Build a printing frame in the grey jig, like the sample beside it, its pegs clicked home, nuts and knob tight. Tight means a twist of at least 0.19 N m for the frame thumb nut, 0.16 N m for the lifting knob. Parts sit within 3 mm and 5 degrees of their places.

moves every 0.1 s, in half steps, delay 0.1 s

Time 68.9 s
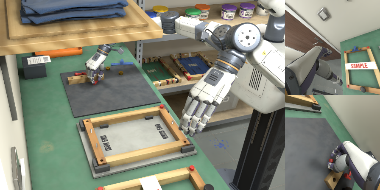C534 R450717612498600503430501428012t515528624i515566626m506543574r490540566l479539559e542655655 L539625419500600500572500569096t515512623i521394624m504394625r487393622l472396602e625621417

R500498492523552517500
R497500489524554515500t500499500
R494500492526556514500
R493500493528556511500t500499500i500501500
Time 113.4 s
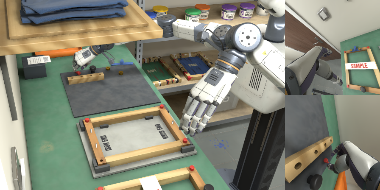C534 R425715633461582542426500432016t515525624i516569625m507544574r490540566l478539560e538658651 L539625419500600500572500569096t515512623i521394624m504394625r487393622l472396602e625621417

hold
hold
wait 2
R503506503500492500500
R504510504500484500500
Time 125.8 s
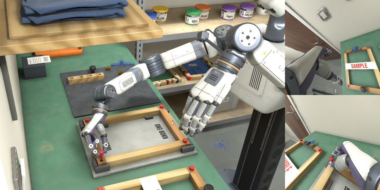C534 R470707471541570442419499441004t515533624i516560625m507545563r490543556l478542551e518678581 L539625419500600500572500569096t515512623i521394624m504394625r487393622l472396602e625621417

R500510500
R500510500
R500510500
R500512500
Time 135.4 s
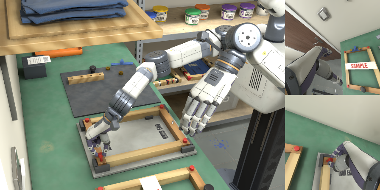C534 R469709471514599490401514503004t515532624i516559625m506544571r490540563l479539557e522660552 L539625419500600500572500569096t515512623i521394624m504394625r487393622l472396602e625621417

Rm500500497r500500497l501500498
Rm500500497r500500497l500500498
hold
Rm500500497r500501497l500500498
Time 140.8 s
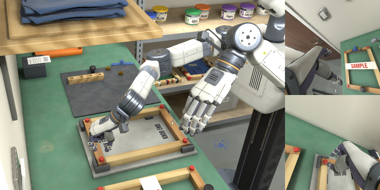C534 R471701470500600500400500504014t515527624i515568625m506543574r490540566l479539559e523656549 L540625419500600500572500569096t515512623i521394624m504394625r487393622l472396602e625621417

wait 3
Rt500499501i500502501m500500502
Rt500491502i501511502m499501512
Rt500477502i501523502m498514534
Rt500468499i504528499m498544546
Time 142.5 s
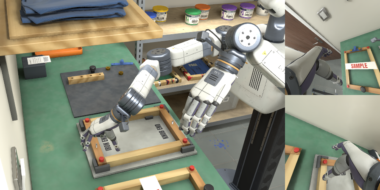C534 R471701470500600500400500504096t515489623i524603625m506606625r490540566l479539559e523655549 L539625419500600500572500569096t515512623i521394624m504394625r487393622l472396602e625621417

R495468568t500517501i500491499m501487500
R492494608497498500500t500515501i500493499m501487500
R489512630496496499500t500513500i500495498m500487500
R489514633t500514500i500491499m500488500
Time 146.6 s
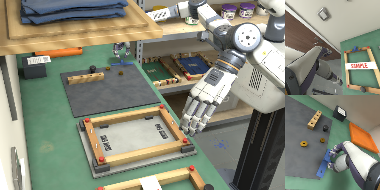C534 R480714672505599488401503488022t515528625i524565626m506565625r490540566l479539560e578640674 L539625419500600500572500569096t515512623i521394624m504394625r487393622l472396602e625621416

R500536494
R501532496
R501520496
hold
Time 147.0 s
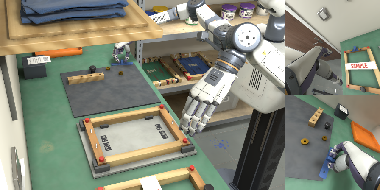C534 R480721671504599487401503488022t515528625i524565626m506565625r490540566l479539560e577641673 L539625419500600500572500569096t515512623i521394624m504394625r487393622l472396602e625621416

R500500500
Rt500506500i500494500m500495500
hold
Rt500506500i500494500m500495500
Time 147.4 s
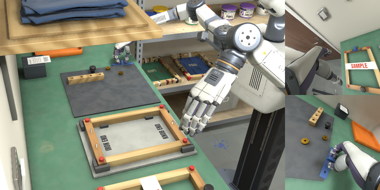C534 R480721671504599487401503488017t515531625i524562626m506563625r490540566l479539560e577642673 L539625419500600500572500569096t515512623i521394624m504394625r487393622l472396602e625621416

Rt500505500i500494500m500495500
Rt500505500i500494500m500495500
Rt500500499i500499499m500497500
Rt500509497i498494498m500497498r500500499l500500499
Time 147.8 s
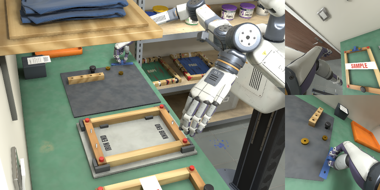C534 R480721671504599487401502488009t515534625i525558627m506558626r490540566l479539560e577642673 L539625419500600500572500569096t515512623i521394624m504394625r487393622l472396602e625621416

Rt501518493i498491496m500494496r500500497l501500497
Rt502524491i498488496m499491495
Rr500500497l501501497
Rr500500497
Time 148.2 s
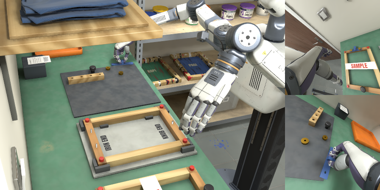C534 R480721671504599487401503488007t515535624i525556626m506558625r490540563l479539557e577642673 L539625419500600500572500569096t515512623i521394624m504394625r487393622l472396602e625621416

Rr500500497l500500498
Rr500500497l500500498
hold
R500482500t504522492r500501497l500501498
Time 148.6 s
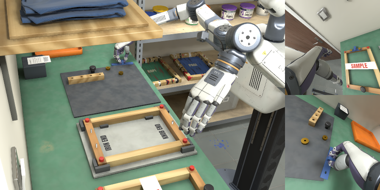C534 R480721671504599487401502488007t514535624i525556626m506558625r490540560l479540554e577642673 L539625419500600500572500569096t515512623i521394624m504394625r487393622l472396602e625621416

R500450500
R500418500
R500400500i497489495r500501498l500501498
R501404499
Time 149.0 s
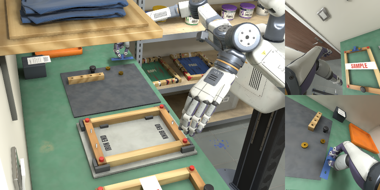C534 R480710671504599487401502488007t515535624i525556626m506558625r490541557l479541552e579639674 L539625419500600500572500569096t515512623i521394624m504394625r487393622l472396602e625621416

R500422500
R500450500r499502499
R500476500
hold
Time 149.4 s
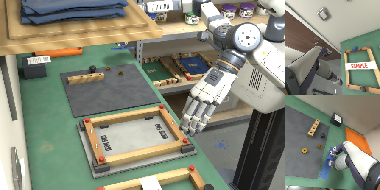C534 R480696671504599488401502488007t515535624i524557626m506558625r490543556l478542551e582636674 L539625419500600500572500569096t515512623i521394624m504394625r487393622l472396602e625621416

hold
B500500501
B500500511
B500500528
B500500545
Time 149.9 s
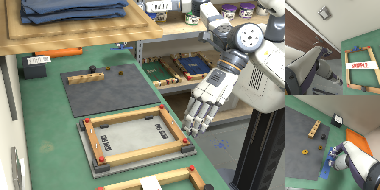C534 R478696668504599487401503486007t515535624i524557625m506558625r490543556l478542551e581636673 L542625417500600500571500571096t515512623i521394624m504394625r487393622l472396602e627621416

B500500552
B500500548
B500500534
B500500515
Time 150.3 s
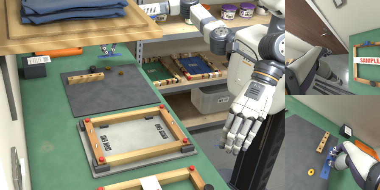C534 R463696644506599488404503472007t515536624i524557626m506558625r490543556l478542551e565636664 L562625404500600500560500580096t515512623i521394624m504394625r487393622l472396602e645621416

hold
hold
hold
hold
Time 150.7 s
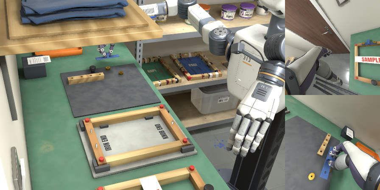C534 R462696642506599488404503471007t515536624i524557626m506558625r490543556l478542551e562636662 L563625404500600500559500581096t515512623i521394624m504394625r487393622l472396602e649621416

R501498499
hold
hold
hold
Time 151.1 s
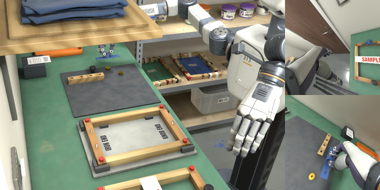C534 R462696642506599488404503471007t515536624i524557626m506558625r490543556l478542551e562636662 L564625404500600500559500581096t515512623i521394624m504394625r487393622l472396602e649621416

hold
R501496496t505522491i497488495
R500486477500492500500
R498476451501484501500
R497482412501472501500
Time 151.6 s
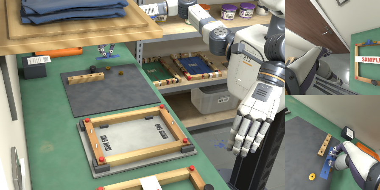C534 R462695641506599488405503469007t515536624i524557626m506558625r490543556l478542551e562636662 L564625404500600500559500581096t515512623i521394624m504394625r487393622l472396602e649621416

R498496385504464501500
R497506367503458503500
R497508364503456503500
R498508366501456501500
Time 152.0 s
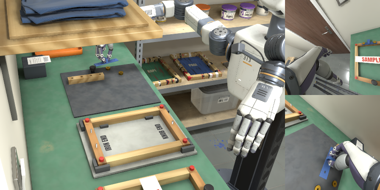C534 R461694619507599492415502448007t516536624i524557626m506558625r490543556l478542551e555637660 L564625404500600500559500581096t515512623i521394624m504394625r487393622l472396602e649621416

R498508366501456501500
R498508368500458503500
R498508366501458504500
R498508368501458504500
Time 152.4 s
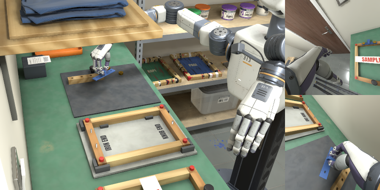C534 R461696592508600496435502424007t516536624i524557626m506558625r490543556l478542551e543641653 L564625404500600500559500581096t515512623i521394624m504394625r487393622l472396602e649621416

R497508367500458503500
R498508368500456503500t503521492
R498506368500458503500
R498506368500458506500
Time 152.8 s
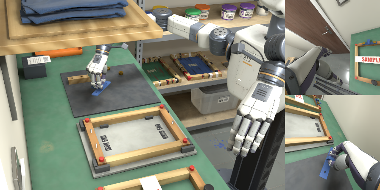C534 R461698565506600499461501408007t516536624i524557626m506558625r490543556l478542551e528647640 L564625404500600500559500581096t515512623i521394624m504394625r487393622l472396602e649621416

R499506367500458506500e433522403
R498508368499458504500e437518393
R498508366499458504500e443516384
R498508368499458504500e450518374
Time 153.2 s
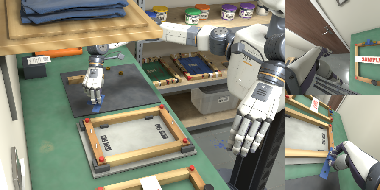C534 R461700538504600500490501401007t515536624i524557626m506558625r490543556l478542551e514652621 L564625404500600500559500581096t515512623i521394624m504394625r487393622l472396602e649620416

R499506370499458504500e458516366
R499506373499458504500e470508360
R499510384499462504500
R500512415500472503500
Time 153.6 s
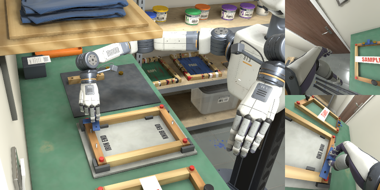C534 R460702511501600500520500402007t515536624i524557626m506558625r490543556l478542551e506655594 L564625404500600500559500581096t515512623i521394624m504394625r487393622l472396602e649621416

R501518448499484501500
R498512479499494501500
R500506494499498501500
hold
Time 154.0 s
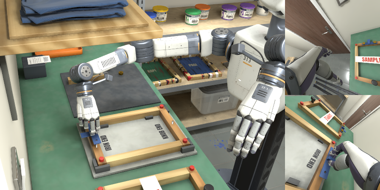C534 R460705498500600500534500406007t515536624i524557626m506558625r490543556l478542551e506657577 L564625403500600500559500581096t515512623i521394624m504394625r487393622l472396602e649621416

hold
hold
R500498500
hold
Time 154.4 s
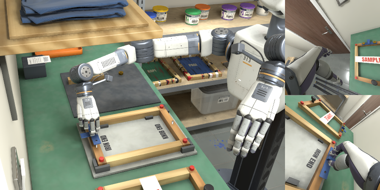C534 R460705498500600500534500406007t515536624i524557626m506558625r490543556l478542551e506657578 L564625403500600500559500581096t515512623i521394624m504394625r487393622l472396602e649621416

hold
R500502500
R500506500499502499500
R500506500
R500504500
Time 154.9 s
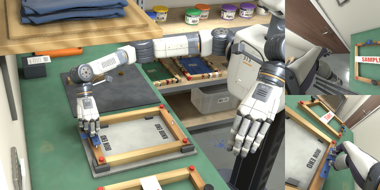C534 R460706498500600499533499406007t515536624i524557626m506558625r490543556l478542551e506657578 L564625403500600500559500581096t515512623i521394624m504394625r487393622l472396602e649621416

R500504500
R500506500
R500506500
R500508500
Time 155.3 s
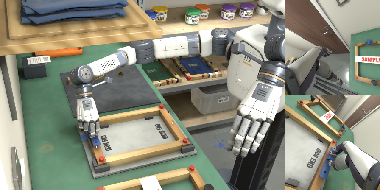C534 R460707498500600499533499406007t515536624i524557626m506558625r490543556l478542551e506658578 L564625404500600500559500581096t515512623i521394624m504394625r487393622l472396602e649621416

R501512501
R501514501
R501516499
R501514499
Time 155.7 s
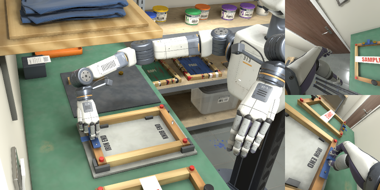C534 R460710499500600499533499406007t515536624i524557626m506558625r490543556l478542551e506659578 L564625404500600500559500581096t515512623i521394624m504394625r487393622l472396602e649621416

R500510500
hold
R500500500
hold
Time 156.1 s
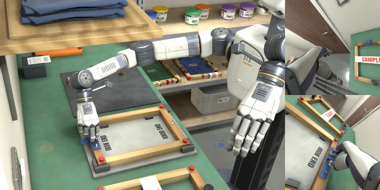C534 R460712499500600499533499406007t515536624i524557626m506558625r490543556l478542551e506660577 L564625404500600500559500581096t515512623i521394624m504394625r487393622l472396602e649621416

hold
R500500500t501511497i498494498m500495498
Rt499500500i500499500m500499500
Rt500498500i500502500m500502500
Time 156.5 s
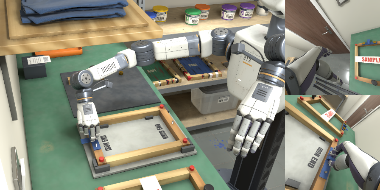C534 R460712498500600499533499406008t515535625i524557626m506558625r490543556l478542551e506660577 L564625404500600500559500581096t515512623i521394624m504394625r487393622l472396602e649621416

Rt500497500i500504500m500504500
Rt501493499i500509499m500509499r500499502l500499501
Rt500493499m500507500r501496503l501498505
Rt500495500m500504500r500499505l500499504
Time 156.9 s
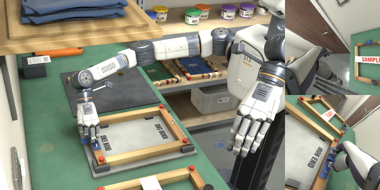C534 R460712498500600499533499406020t515529624i524564625m506565625r490542557l478541551e506660577 L564625404500600500559500581096t515512623i521394624m504394625r487393622l472396602e649621416

Rt500499500i500501500r500499504l501498504
Rr500501505l501499504
Rt500501500l501499504
Rr500500503l500500503
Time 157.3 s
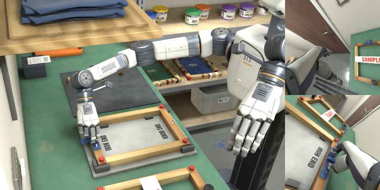C534 R460712498500600499533499406025t515527624i524566625m506566625r490541563l479539557e506660577 L564625404500600500559500581096t515512623i521394624m504394625r487393622l472396602e649621416

hold
Rr500499502
R500494500
R501470504
R503444517t500494500i500505500m500505500
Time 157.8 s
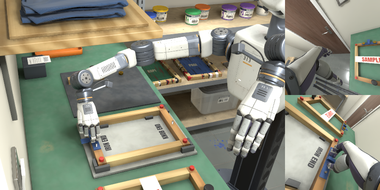C534 R460711498500600499533499406024t515527624i524566625m506566625r490540566l479539560e506660577 L564625404500600500559500581096t515512623i521394624m504394625r487393622l472396602e649621416

R507448558500496500500e497474565
R515472602500494500500t500496500
R518492627500494500500
R520500633501492499500
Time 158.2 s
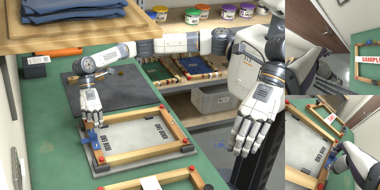C534 R462703512500600499535499406034t515522624i524571625m506571625r490540566l479539560e506656589 L564625403500600500559500581096t515512623i521394624m504394625r487393622l472396602e649621416

R520502630501492499500
R520500630501492499500
R520500630501492499500e537486596
R519500631501492499500e539476589
